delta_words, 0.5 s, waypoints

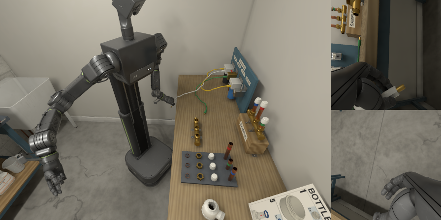R -446 606 240, 65 32 -69, -48 88 -4, 33, tips 13 16 104, 20 62 105, 6 62 105, -8 34 56, -18 33 50. L 20 915 1113, 37 79 48, -81 3 59, 12, tips 13 -26 104, 20 -50 105, 7 -50 105, -8 -33 49, -18 -34 44. Base. Camera 1723, -3 66 75, 100 5 0

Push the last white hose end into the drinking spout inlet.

R right 1 tipaway 0 open 1t500499500i500501500m500500500r499500500l500500500 L right 9 up 64 near 5 tipnear 9 ccw 11 tipleft 2 close 11t505467483i497517493m497516491r500500500l500500500 B500501500
